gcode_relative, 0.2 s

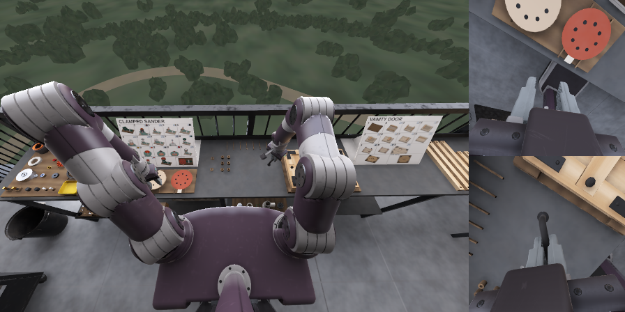R 462 -240 122, 12 -12 -99, -76 -65 -2, 9. L 298 358 191, -1 0 -100, 34 -94 0, 34. Base. Camera 12 -1 870, 53 -1 -85, -3 -100 0

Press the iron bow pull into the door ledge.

T1 G91 G1 X-6.6 Y-59.6 Z-4.2 A-0.1 B0.2 C-8.4 S0.1
T2 G91 G1 X-0.1 Y-0.3 Z0.1
